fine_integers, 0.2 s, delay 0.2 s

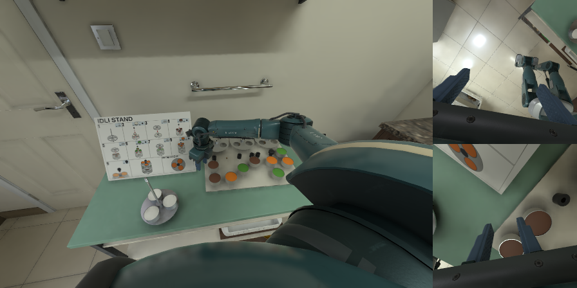R 498 -239 87, 7 4 -100, 39 -92 0, 39. L 277 401 502, 0 0 -100, 0 -100 0, 110. Base. Head -34 41. Camera 98 -48 597, 62 -42 -66, -56 -83 0
49840,-23948,8728,-30564,-6201,-1201,3869,27695,40059,50199,31414,-11,24,11000,0,0,0,-5999,7209

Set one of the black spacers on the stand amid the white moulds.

51951,-29683,8880,-27709,-9987,-5620,3869,27717,40082,50180,31423,-11,18,11000,2,4,0,-5984,7207
